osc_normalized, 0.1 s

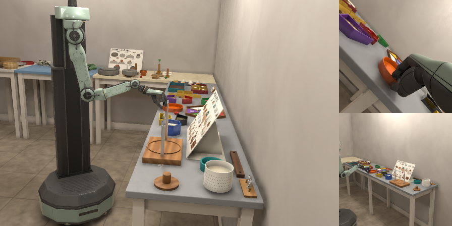R 318 564 26, 32 31 -89, 35 84 42, 0, tips 19 45 147, 30 62 149, 8 64 149, -14 51 67. Base. Camera 2195 -524 632, -82 50 -29, 51 86 5

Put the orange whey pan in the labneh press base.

[0.038, -0.041, 0.075, 0.000, 0.000, 0.000, 1.00, 0.000, 0.000, 0.000, 0.000, 0.000, 0.000, 0.000, 0.000, 0.000, 0.000, 0.000, 0.000, 0.000, 0.000, 0.000]
